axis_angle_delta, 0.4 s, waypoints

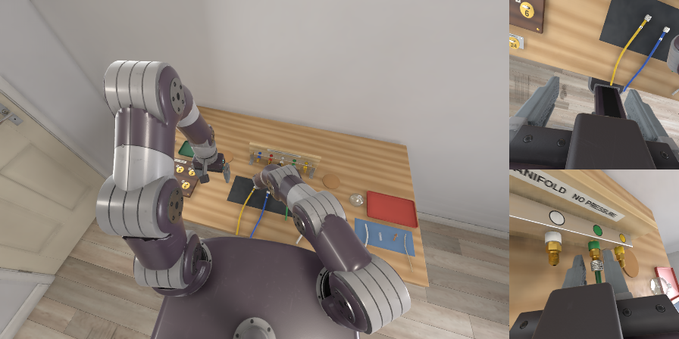R 590 -82 80, 66 -59 -47, -8 -67 74, 28. L 379 221 281, 0 0 -100, 0 -100 0, 94. Camera 13 12 941, 54 8 -84, 15 -99 0

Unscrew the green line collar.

right position: 0.0 -0.4 0.3; rotation: 1.00 -0.10 0.00 28.6
left position: 0.0 0.0 0.0; rotation: 0.50 -0.85 0.18 0.1
